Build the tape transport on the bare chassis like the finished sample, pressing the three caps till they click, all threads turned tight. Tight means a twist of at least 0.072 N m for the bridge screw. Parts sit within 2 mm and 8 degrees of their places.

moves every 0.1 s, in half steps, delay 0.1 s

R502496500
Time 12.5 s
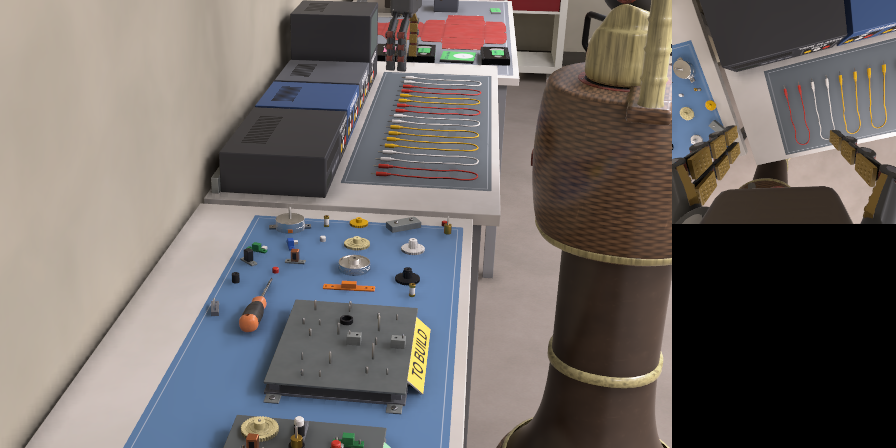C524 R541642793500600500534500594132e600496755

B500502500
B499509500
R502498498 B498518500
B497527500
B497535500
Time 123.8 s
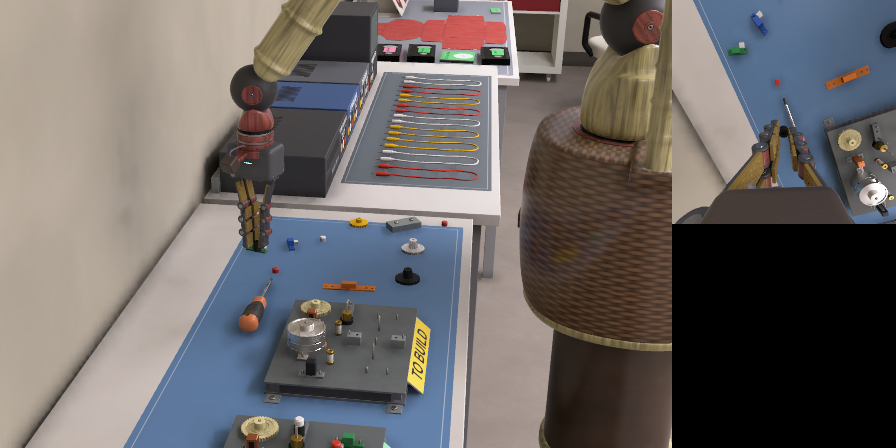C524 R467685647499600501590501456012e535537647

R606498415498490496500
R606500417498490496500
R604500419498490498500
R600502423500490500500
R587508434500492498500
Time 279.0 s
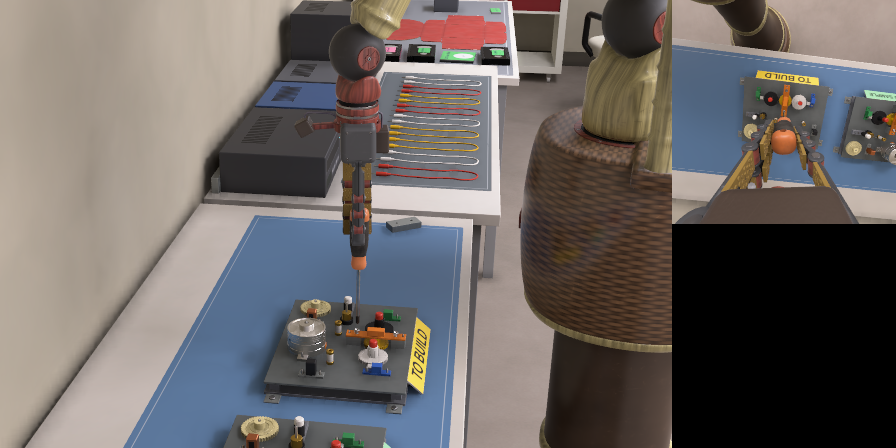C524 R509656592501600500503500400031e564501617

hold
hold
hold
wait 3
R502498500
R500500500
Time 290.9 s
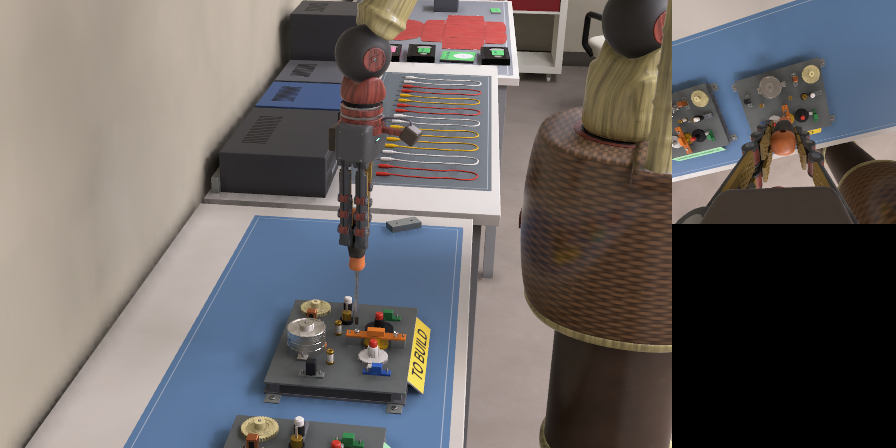C524 R509657592499600498526502596031e567502618

R504496502500384500500
R504494502500384502500
R504494502500384502500
R504496504500384502500
R502496504500384500500
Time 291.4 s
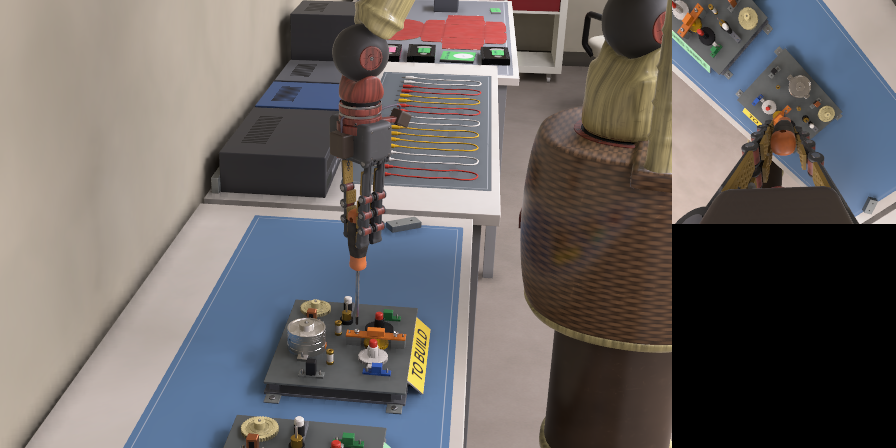C524 R509656592501600498429502570031e567502618

R500496504500384500500
R500496502500384500500
R502498502500384502500
R502496502500384502500
R502496502500384502500
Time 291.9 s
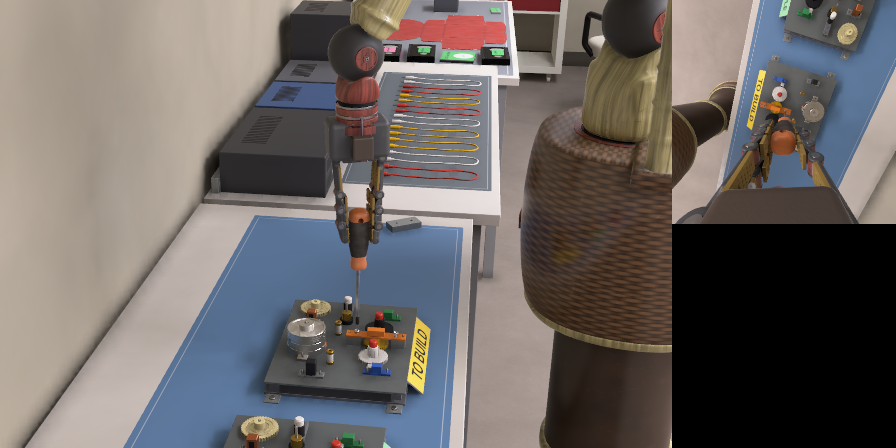C524 R509656593502600499404502473031e566503618

R500494502500386500500
R500496502500390500500
R500496500500398500500
R502498500500416500500
R504496500500436500500
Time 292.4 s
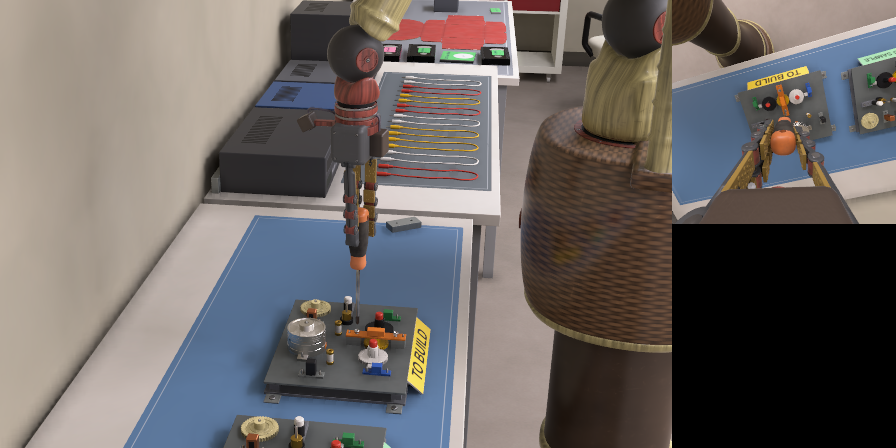C524 R508656593502600501472502404031e566504617

R504498502500458500500
R504500502500476500500
R502502502500488500500
hold
hold
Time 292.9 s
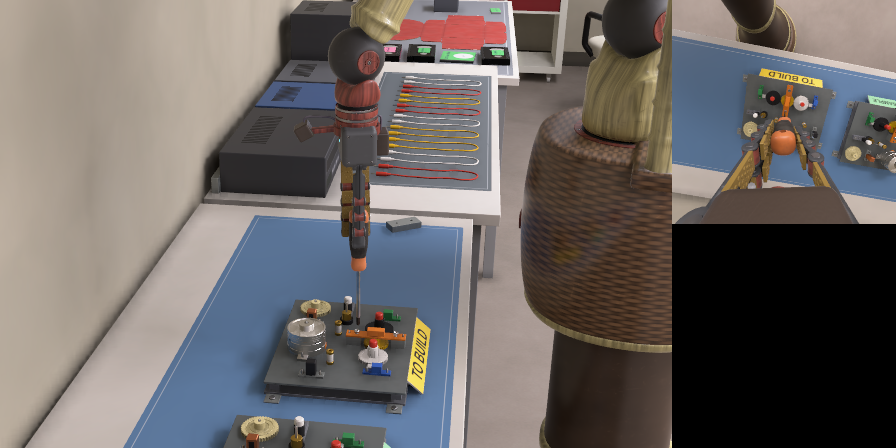C524 R508657593501600502508502400031e566504617

hold
hold
Re486496495
hold
hold
hold
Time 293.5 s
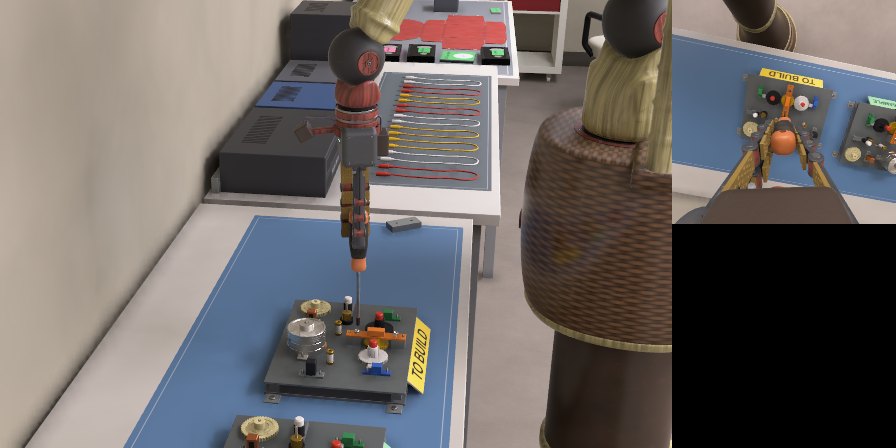C524 R508657593501600502508502400031e565504617

hold
R504496500
R502500500
R502502500
R502504500
R502504500
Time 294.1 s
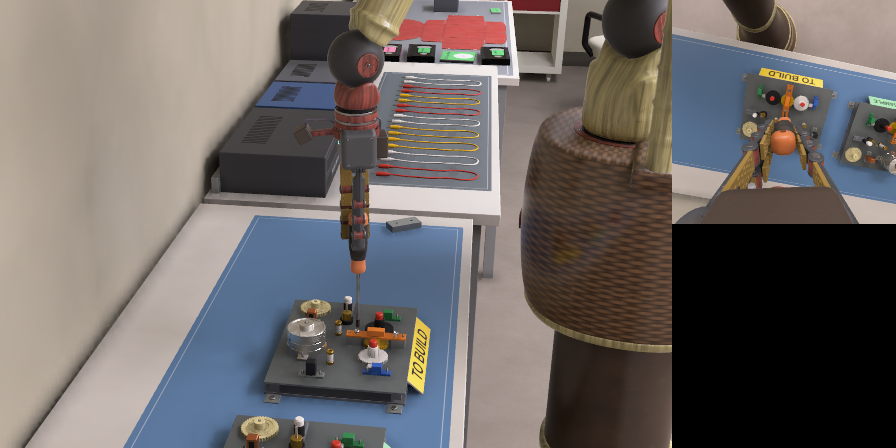C524 R508658592501600502508502400031e564504616

R502502502
R502504502
R504506502
hold
hold
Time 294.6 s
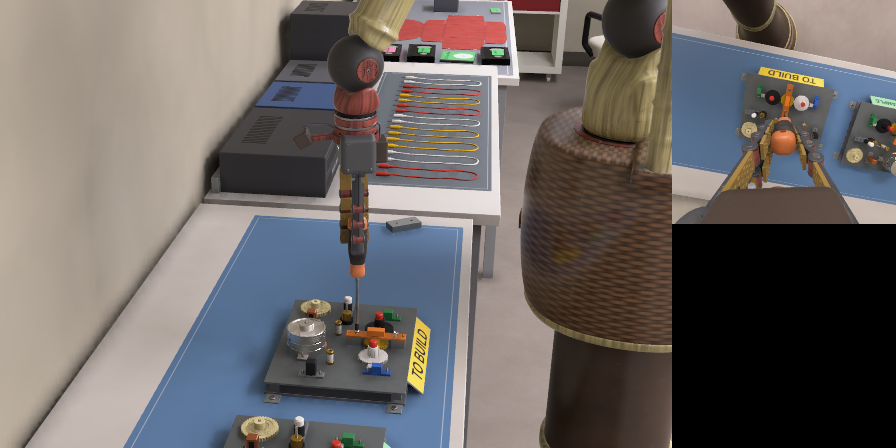C524 R508660592501600502508502400031e563505616

R504502502498542500500
R504504502498584500500
R504504502498608500500
R506504500500616500500
R506504500500620502500
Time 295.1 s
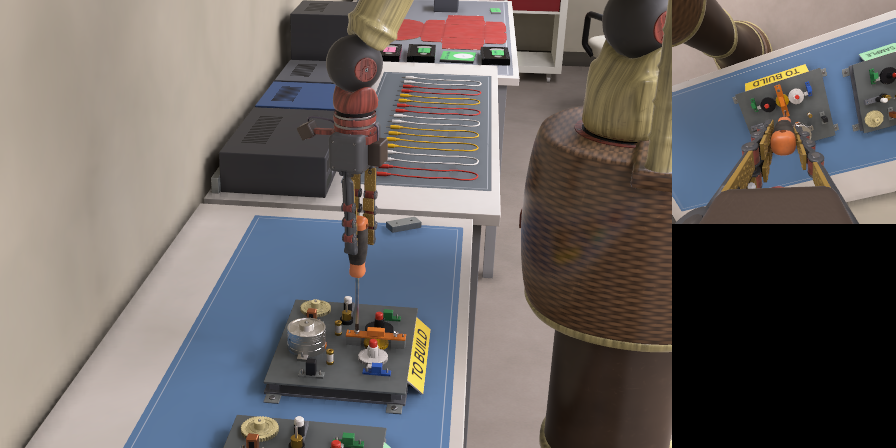C524 R508660593502600501451502413031e563506616

R506504500498620502500
R506504500498622502500
R506504500498622502500
R506504498498620502500
R504504498498620502500
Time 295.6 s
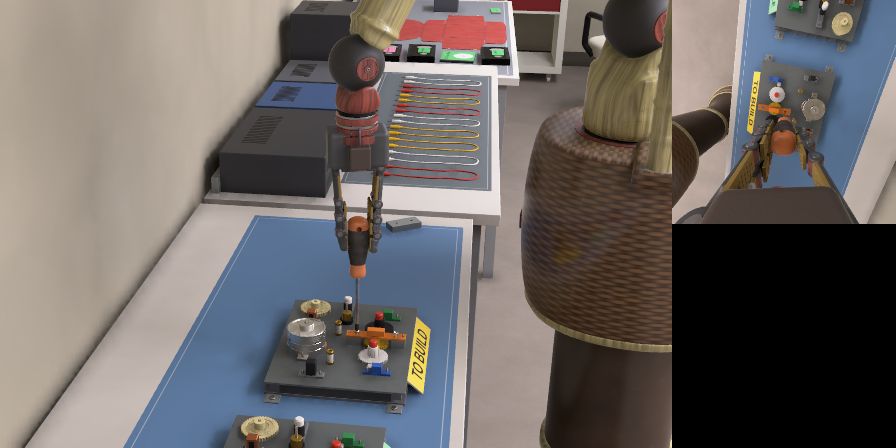C524 R509660592501600500400501503031e563505617

R504504498498622502500
R504504500498622502500
R504504500498620500500
R506504500498620500500
R506504498498622500500
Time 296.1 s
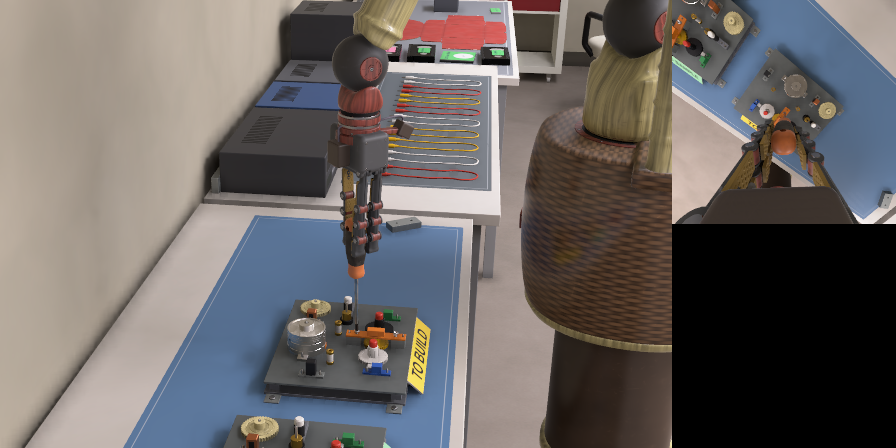C524 R508660592499600499457501590031e564505617

R506504498498622500500
R504504498498620500500
R504504500496620500500
R504504500496622502500
R502504500496622502500
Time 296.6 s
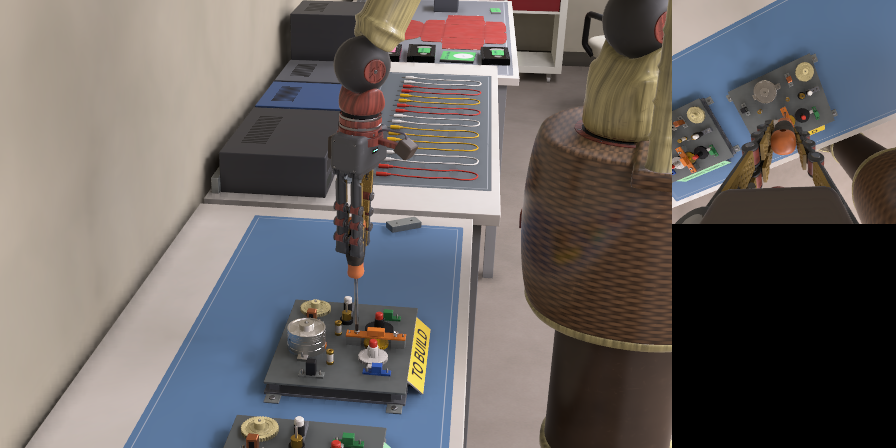C524 R508660592498600501560500580031e565505616

R502504500496620502500
R502504500496620502500
R502504502496622502500
R502504502498622502500
R502504502498618504500
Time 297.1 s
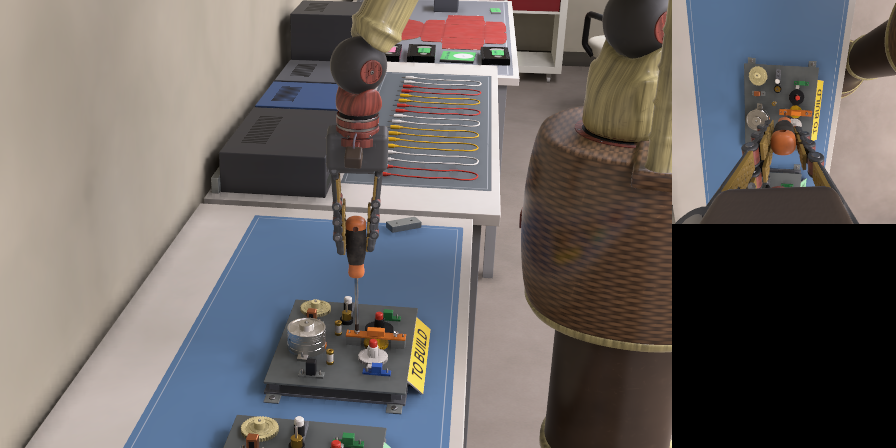C524 R508660592500600502599500483031e564506616

R504504502500608504500
R504504504498570502500
R504504504498528502500
R504504502
hold
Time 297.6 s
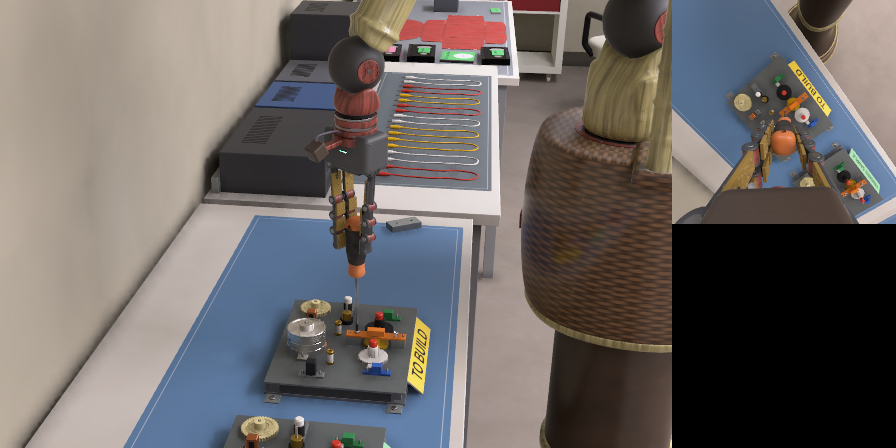C524 R508660592501600502570501429031e564506616

R504502500
R504496502
R504492502500494502500
R504490502500456502500
R504492500500414502500
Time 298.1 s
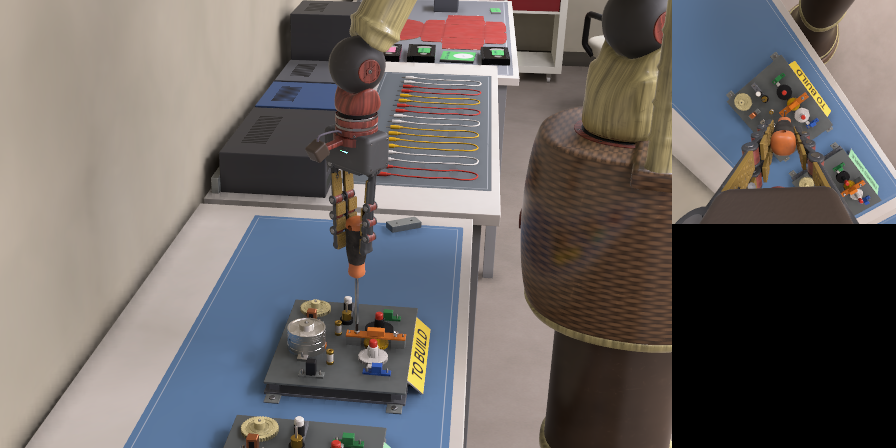C524 R508660592500600502574501432031e564506616

R506496500500390500500
R506496500500382500500
R504496500500378500500
R504496500500378500500
R504496500500378500500
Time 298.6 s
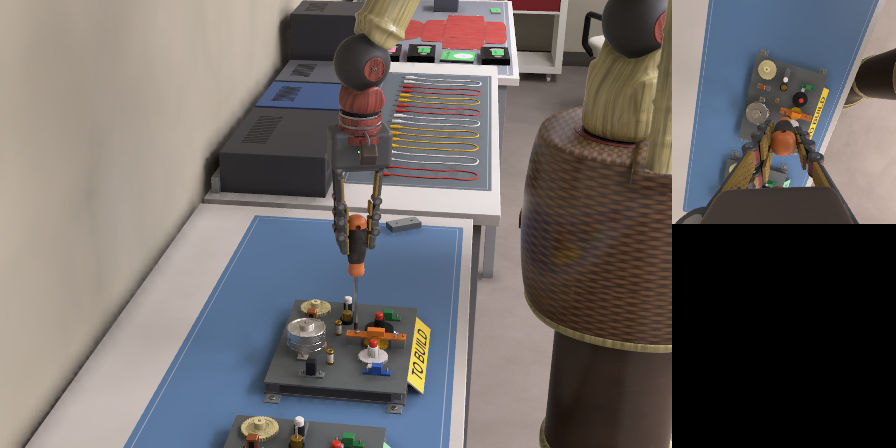C524 R508659592498600501596501528031e565505616

R504496500500378500500
R504496502500378500500
R504496502500378502500
R504496502500378502500
R504496502500378502500
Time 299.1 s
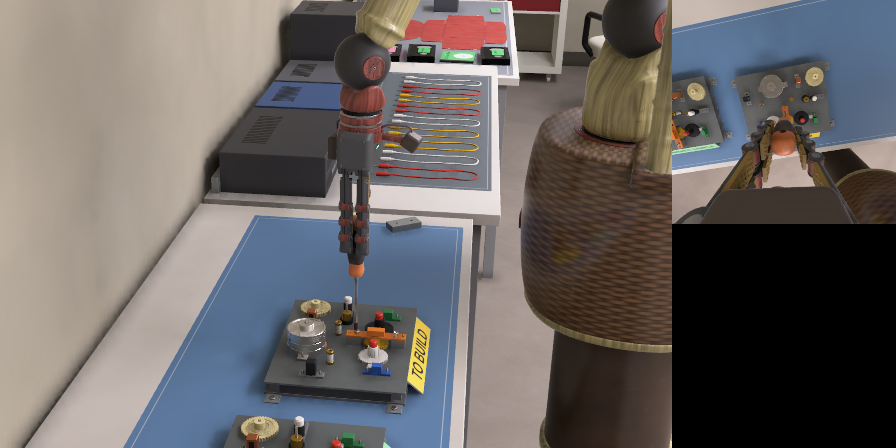C524 R509659592499600499518501598031e566505617

R504498504500378500500
R504498504500378500500
R502498502500378500500
R502496502500378500500
R502496502500378500500
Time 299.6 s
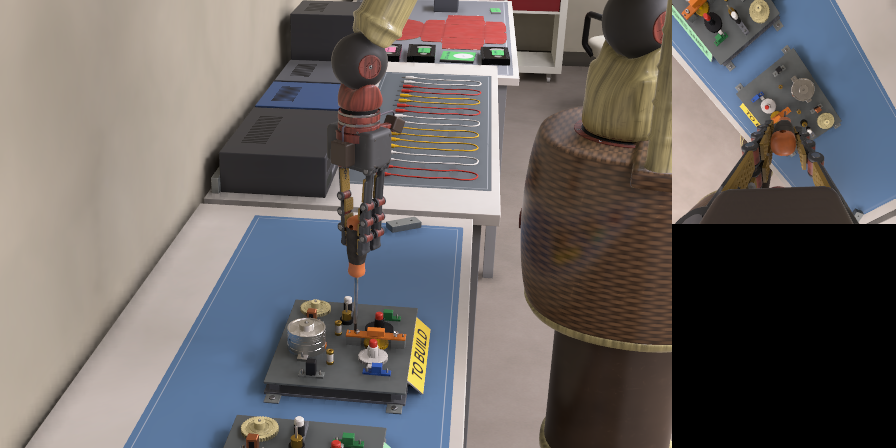C524 R509659592501600498420502559031e565505618

R504498502500378502500
R504498502500378500500
R504496502500378500500
R502496502500382498500
R504498502500394498500
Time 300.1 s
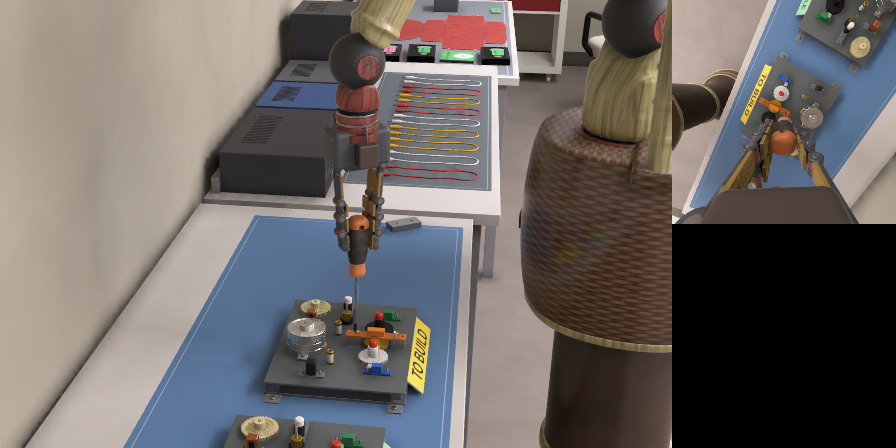C524 R508659592501600500411501454031e565505617

R504502502500434498500
R502506502500482500500
R504508502500538500500
R506508502500582500500
R506508502500610500500
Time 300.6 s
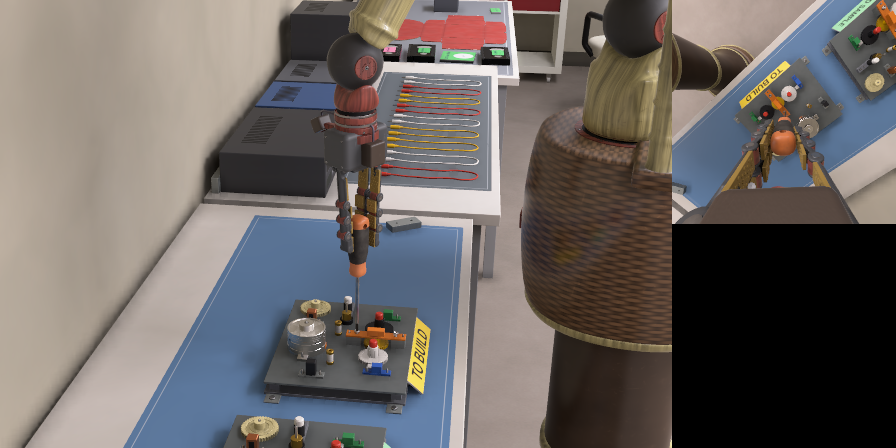C524 R508659592502600500422501437031e564506617

R504508500500620500500
R504508500500624500500
R504508500500624502500
R506508500498626502500
R506508500498626502500
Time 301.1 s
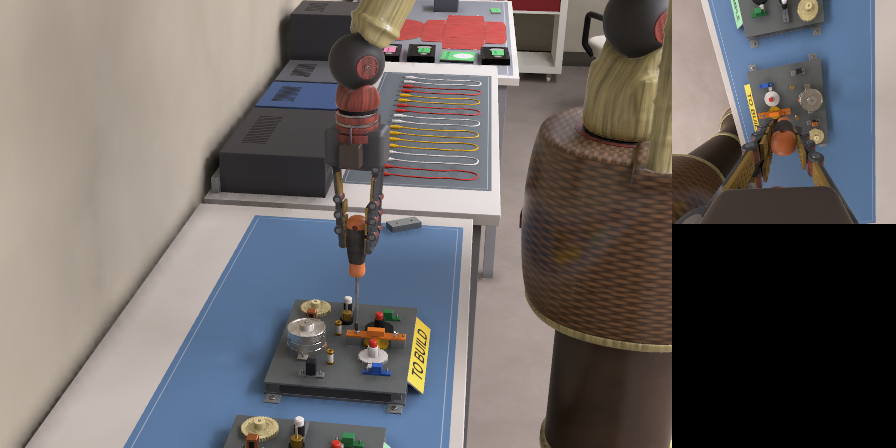C524 R509659592501600499408501538031e565506617

R506508500500624500500
R504508498500624500500
R504508500498626500500
R504508500498626500500
R504508500496624500500
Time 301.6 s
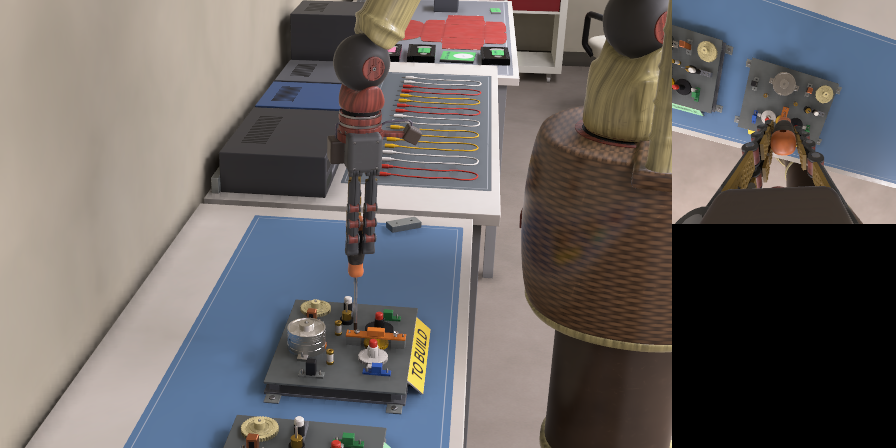C524 R508659592499600500494500600031e565505617

R504508500496624502500
R504508500496626502500
R502508500496626502500
R502508500496624502500
R500508500496624502500
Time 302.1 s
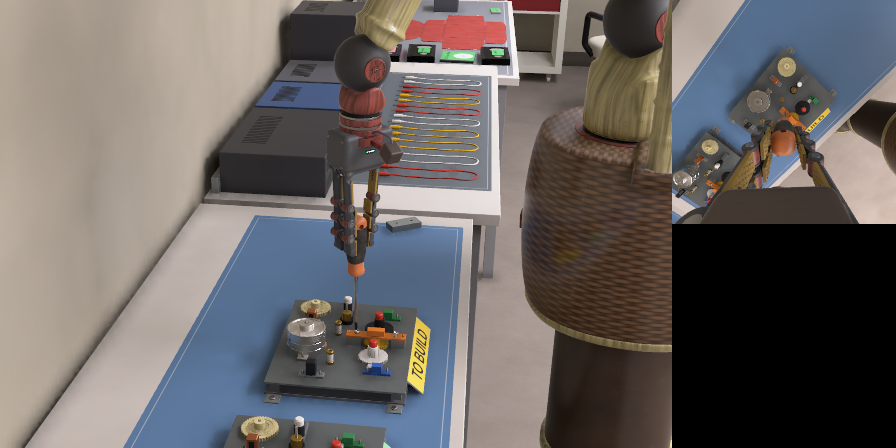C524 R508660592499600502587500549031e565506616

R502508502496624502500
R502508504498624502500
R504508504498624504500
R504508504498614504500
R504506502498572502500
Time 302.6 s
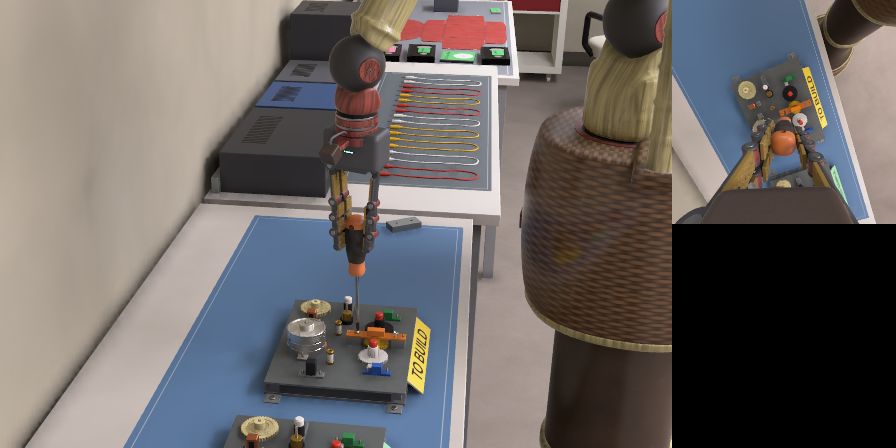C524 R508660592500600502584501445031e565506616

hold
hold
R504506502500504502500
hold
hold
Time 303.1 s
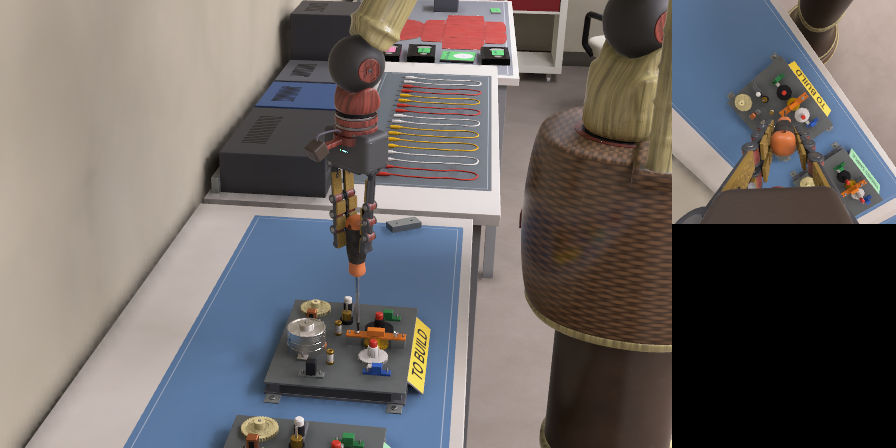C524 R508660592500600503570502429031e565506616

R504492502498498502500
R502480502498490500500
R502478502500464500500
R504486500500436500500
R506496500498412500500
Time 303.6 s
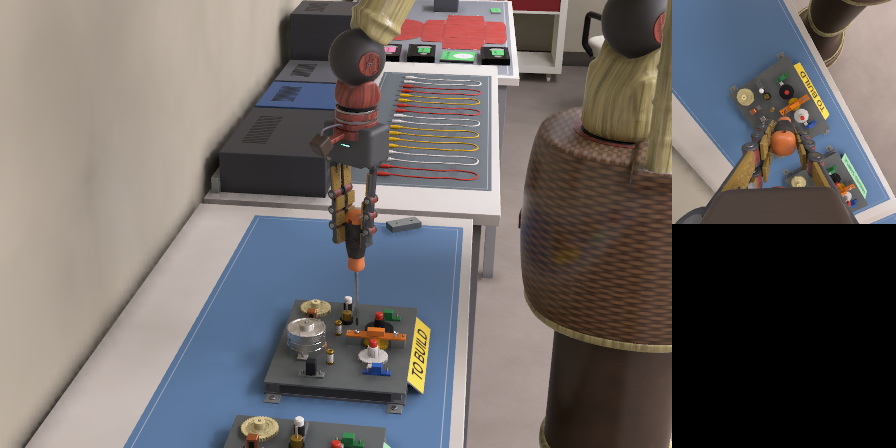C524 R508657592500600502582501443031e566505617

R504496500498400500500
R504496500498392500500
R504496500500386500500
R504496500500384500500
R506494500498384500500
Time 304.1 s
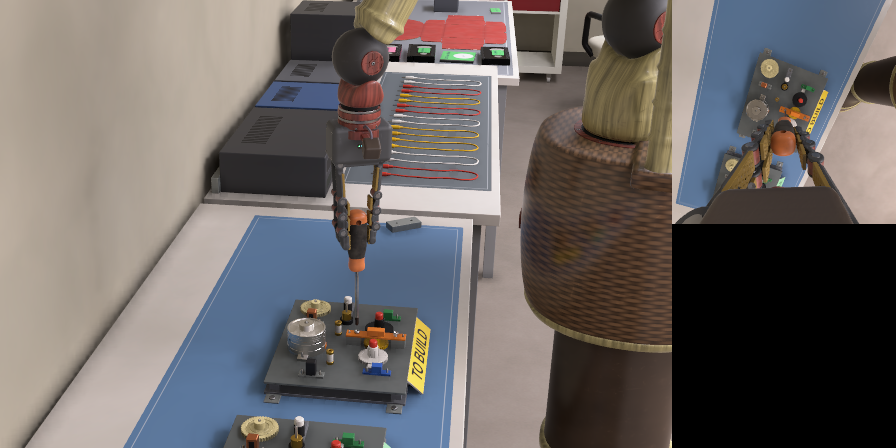C524 R508657592499600500594501534031e567504617

R506494502498384500500
R506496504500382500500
R506496502500382500500
R504496502500382500500
R504496502500384500500
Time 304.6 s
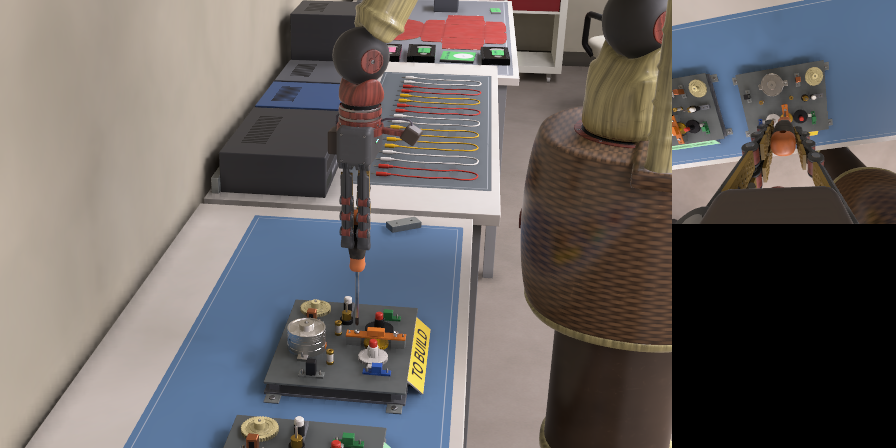C524 R509657592500600499516501599031e567504618

R504496504500384500500
R504496504498384500500
R504496504498382500500
R502496504500382500500
R502496504500384500500
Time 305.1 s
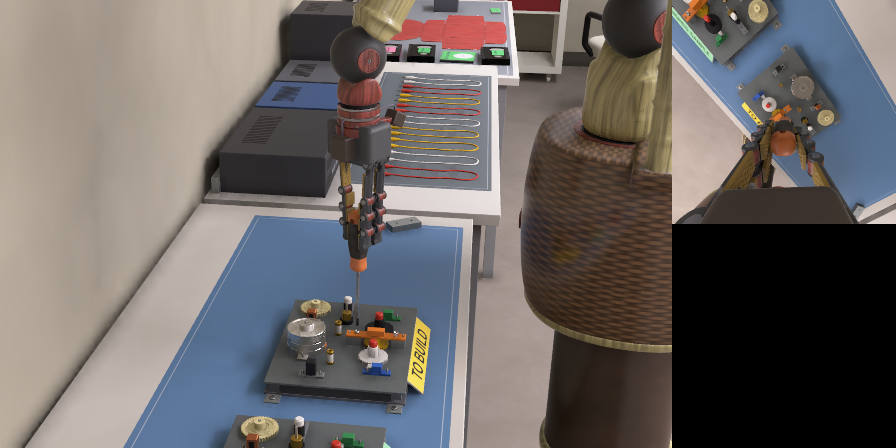C524 R509657592502600499421502562031e567504618

R502496502500384500500
R502496502500384500500
R502496502500382502500
R502496504498382502500
R502496502500384500500
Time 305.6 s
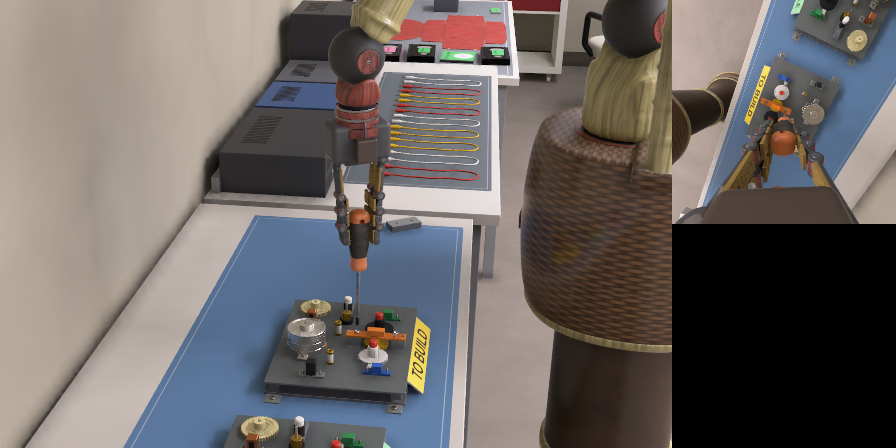C524 R509657593502600501408502461031e567505618

R502496502500386500500
R500496500500390500500
R500496500500396500500
R500496500500412500500
R502496502500432500500
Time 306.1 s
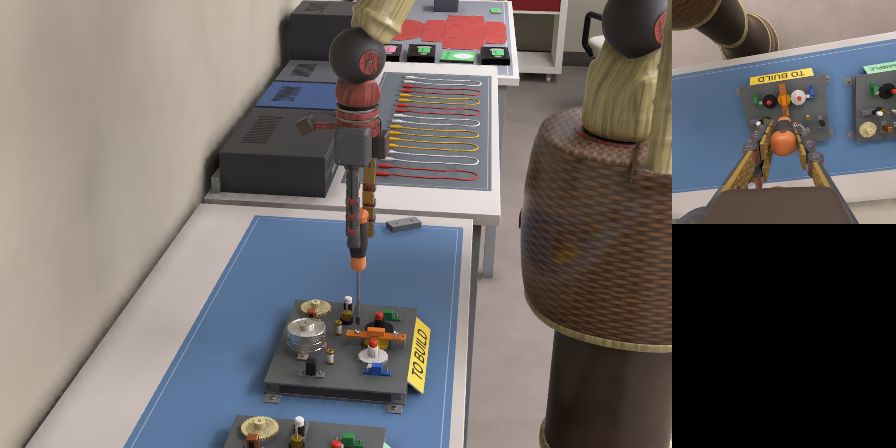C524 R508657593501600502483502402031e567505618

R504498502498458500500
R504500502498476500500
R504500502
hold
hold
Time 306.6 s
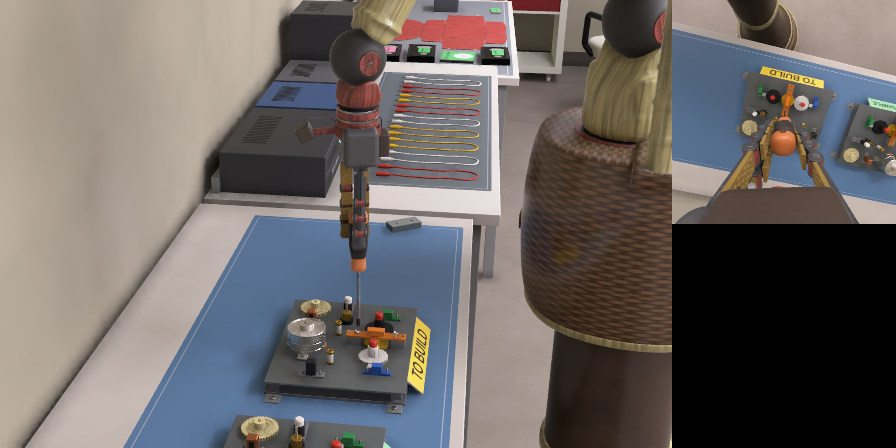C524 R508658593500600501511501401031e567505618

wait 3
R500498500
R500502500
R500504500
R502506500
R502504502
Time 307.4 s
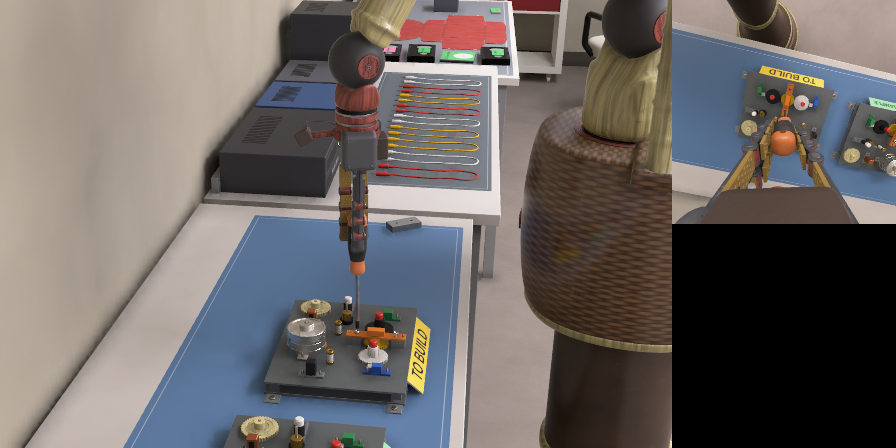C524 R508659592501600501511501401031e566506617

R504502502
R504502502
R504506500
R502504500500498500500
hold
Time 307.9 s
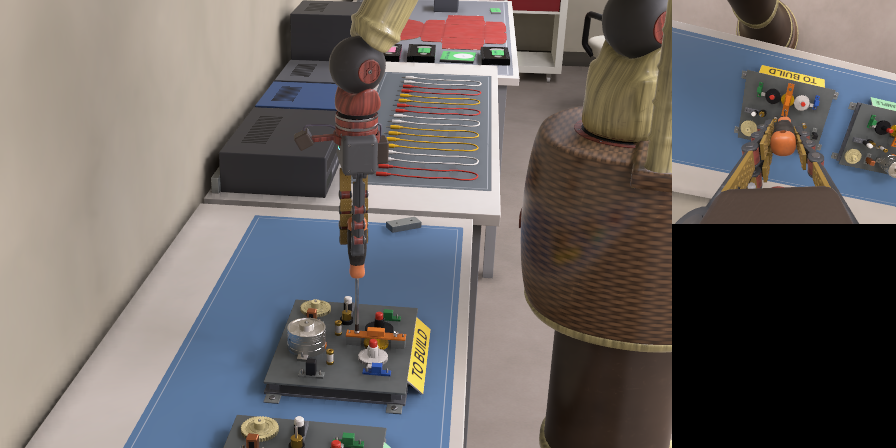C524 R508660592500600502511502401031e565507617

hold
hold
R504504502500542502500
R506504504500584502500
R506504504500610502500
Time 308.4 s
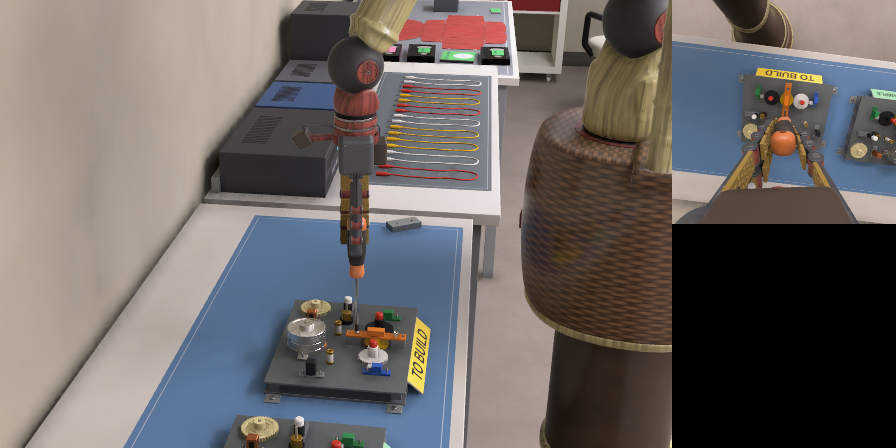C524 R508660592501600502492502400031e565507617

R506504504498618500500
R506504502498620500500
R506504502498622500500
R506504500500622502500
R506504500500622502500
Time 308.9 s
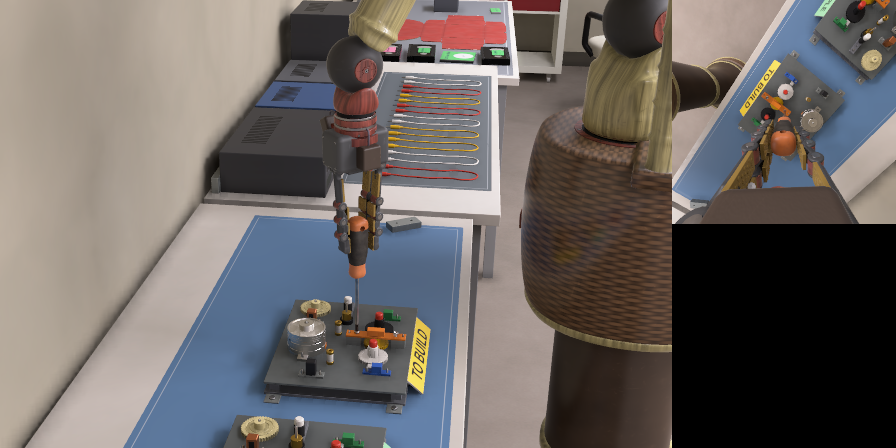C524 R508660593502600501409502458031e564507617

R506504500498622502500
R506504500498622502500
R506504500498622502500
R504504498498622502500
R504504498498622500500
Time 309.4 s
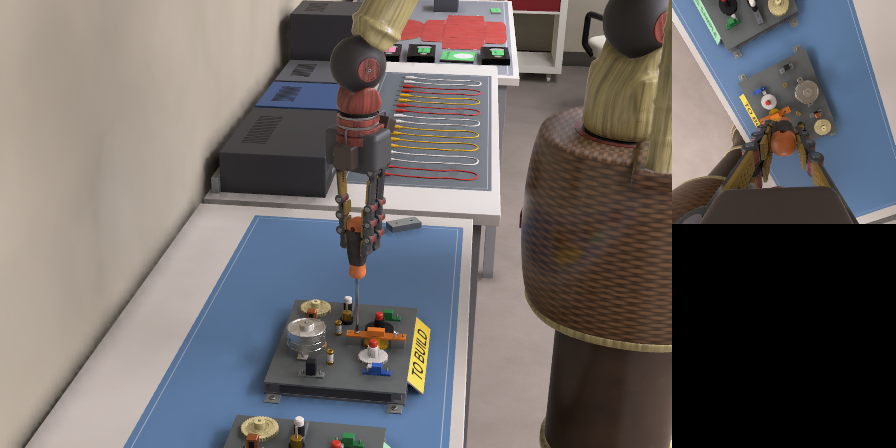C524 R509660593501600499421501562031e565507618

R504504498500622500500
R504504498500622500500
R504504498498622502500
R504504500498620502500
R504504500498620502500
